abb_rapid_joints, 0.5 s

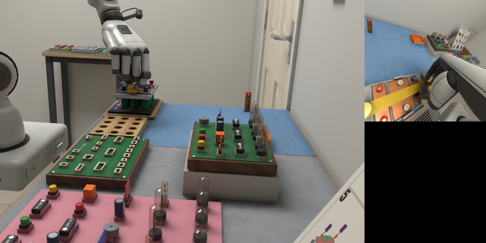R joints -54 -10 129 -64 88 91, 376 202 86, 0 0 -100, 67 -74 0, 11, tips 24 44 154, 25 90 156, 9 61 104, -14 57 93, -30 56 84. Torso joints 366. Base. Camera 609 -862 338, -8 95 -31, 100 9 4
MoveAbsJ [-53.6,-10.0,128.8,-63.6,87.8,90.9], vmax, fine, tool0;
g_MoveTo 11.1;
Set_thumb [24.5,43.5,154.1];
Set_index [24.6,90.4,156.3];
Set_middle [8.6,61.5,103.5];
Set_ring [-13.8,57.4,92.8];
Set_little [-30.1,55.8,83.5];
Set_torso [365.7];
Set_base [0.0,0.0,0.0];

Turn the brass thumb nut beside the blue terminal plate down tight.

MoveAbsJ [-50.9,-21.2,138.3,-61.0,67.4,75.1], vmax, fine, tool0;
g_MoveTo 12.5;
Set_thumb [24.5,42.5,154.1];
Set_index [24.6,91.2,156.5];
Set_middle [8.6,61.5,105.5];
Set_ring [-13.8,57.4,93.8];
Set_little [-30.1,55.8,84.5];
Set_base [0.1,0.0,0.0];
